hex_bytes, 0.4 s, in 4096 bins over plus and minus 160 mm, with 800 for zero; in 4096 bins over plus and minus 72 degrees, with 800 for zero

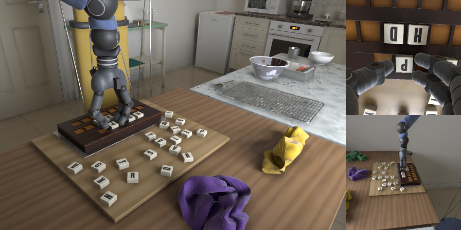R -179 405 728, 1 100 -1, 68 0 73, 30, tips 0 -27 177, 15 27 178, -15 25 178. Base. Camera 475, 2 46 89, 100 -4 0

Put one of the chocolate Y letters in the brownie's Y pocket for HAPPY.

3E460178D7FF801910C318007DB8018008267FF8008237FF800800800
